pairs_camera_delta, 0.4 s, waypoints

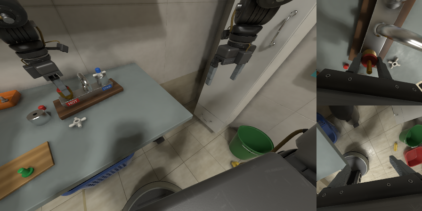R 251 -105 418, 0 70 71, 95 -22 22, 110. L -380 -62 424, 1 70 71, 79 44 -44, 41. Base. Head -18 45. Camera 343, 0 -70 -71

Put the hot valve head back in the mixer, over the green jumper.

R: position x=+0 y=+0 z=+0 | L: position x=+0 y=+3 z=+2 rotation rx=-0.1 ry=+4.0 rz=+4.2 grip=-14
